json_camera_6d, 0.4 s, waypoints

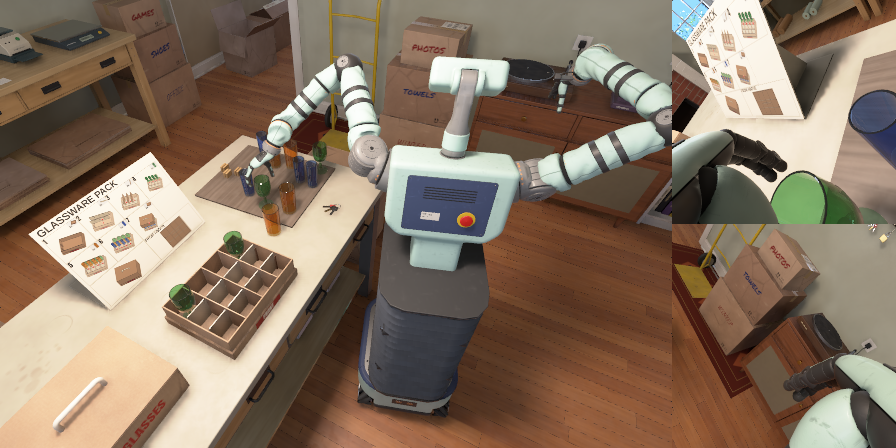R 718 -396 1241, 1 70 71, 16 -70 69, 81, tips 13 -10 103, 18 89 104, 3 90 105. L -268 -163 1359, 2 70 71, 84 -39 37, 75, tips 13 4 105, 17 -83 105, 3 -84 105. Base. Camera 1768, -1 -70 -71
{"right": {"position": [0.718, -0.396, 1.241], "rotation": [-0.986, -0.112, 0.122, 0.165, -0.701, 0.693], "gripper": 0.081, "thumb": [0.013, -0.010, 0.103], "index": [0.018, 0.089, 0.104], "middle": [0.003, 0.090, 0.105]}, "left": {"position": [-0.268, -0.163, 1.359], "rotation": [-0.537, -0.592, 0.600, 0.843, -0.390, 0.370], "gripper": 0.075, "thumb": [0.013, 0.004, 0.105], "index": [0.017, -0.083, 0.105], "middle": [0.003, -0.084, 0.105]}, "base": [0.000, 0.000, 0.000]}

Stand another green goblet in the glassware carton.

{"right": {"position": [0.717, -0.397, 1.241], "rotation": [-0.986, -0.111, 0.123, 0.165, -0.702, 0.693], "gripper": 0.081, "thumb": [0.013, -0.010, 0.103], "index": [0.018, 0.089, 0.104], "middle": [0.003, 0.090, 0.105]}, "left": {"position": [-0.269, -0.152, 1.370], "rotation": [-0.537, -0.596, 0.597, 0.843, -0.388, 0.372], "gripper": 0.037, "thumb": [0.013, -0.013, 0.105], "index": [0.017, -0.063, 0.105], "middle": [0.004, -0.064, 0.105]}, "base": [0.000, 0.000, 0.000]}
